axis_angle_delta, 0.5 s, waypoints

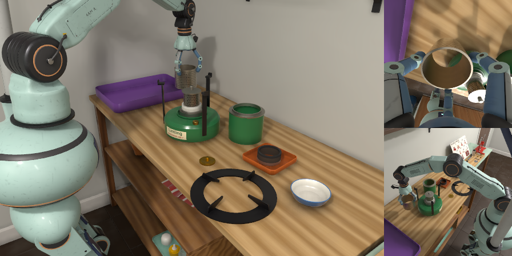R 604 246 212, 1 0 -100, -6 -100 0, 92, tips 0 -56 147, 45 26 147, -46 27 147. Base. Camera -111 -911 593, 48 75 -44, 84 -55 -1

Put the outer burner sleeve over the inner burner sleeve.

position: -6.6 -14.1 9.8; rotation: -0.01 0.04 -1.00 13.6; gripper: 7.7; thumb: 0.0 1.2 0.0; index: -1.4 -0.8 -0.1; middle: 1.5 -1.0 -0.2
base: 0.0 0.0 0.0
